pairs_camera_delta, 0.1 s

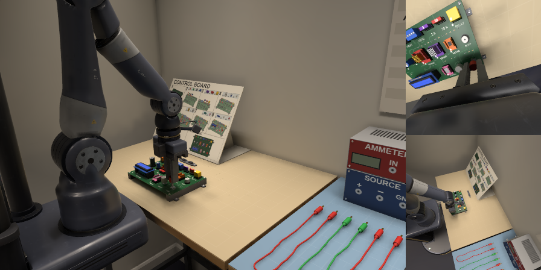R -91 123 912, 4 95 32, 63 23 -75, 18. Base. Camera 1315, -4 -95 -32

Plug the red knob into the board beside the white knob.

position x=+0 y=+3 z=+1 grip=-17 | base forward=+0 left=+0 turn_left=+0.0
